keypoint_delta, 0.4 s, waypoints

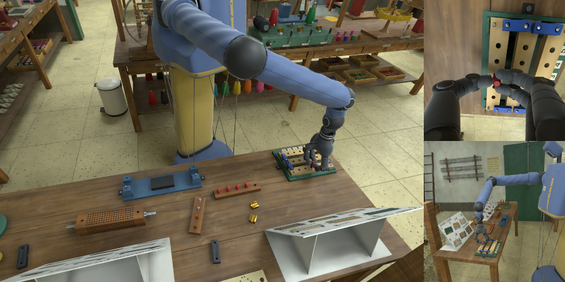R 488 825 726, 1 100 -1, -25 1 97, 3, tips 0 -14 158, 15 11 160, -15 12 160. Base. Camera 880, 2 68 73, 100 -2 0

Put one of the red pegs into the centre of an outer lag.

R501505500498501504500501495t500502500i500499499m500498499 B500500500
